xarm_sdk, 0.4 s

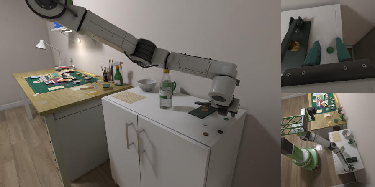R 901 -376 36, 72 14 -68, 19 -98 0, 40. Camera 208 -642 370, 57 75 -34, 79 -62 -4
arm.set_servo_cartesian([900.8, -375.8, 36.2, -179.6, -47.1, 10.7])
arm.set_gripper_position(363)

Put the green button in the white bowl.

arm.set_servo_cartesian([899.6, -378.1, 26.0, -179.7, -47.0, 10.7])
